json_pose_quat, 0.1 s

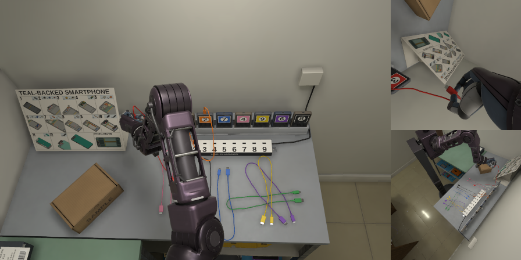R 438 -539 322, 22 -90 -37, 97 25 -4, 3, tips 15 29 90, 15 50 91, 6 38 53, -8 36 47, -18 35 43. Base. Camera -31 -23 1240, 22 -47 -85, -95 -30 -8
{"arm": {"position": [0.438, -0.539, 0.322], "rotation": [0.433, 0.497, 0.661, -0.358], "gripper": 0.003, "thumb": [0.015, 0.029, 0.090], "index": [0.015, 0.050, 0.091], "middle": [0.006, 0.038, 0.053], "ring": [-0.008, 0.036, 0.047], "little": [-0.018, 0.035, 0.043]}, "base": [0.000, 0.000, 0.000]}

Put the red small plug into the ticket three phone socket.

{"arm": {"position": [0.438, -0.539, 0.300], "gripper": 0.000, "thumb": [0.016, 0.035, 0.088], "index": [0.016, 0.045, 0.089], "little": [-0.018, 0.034, 0.043]}}
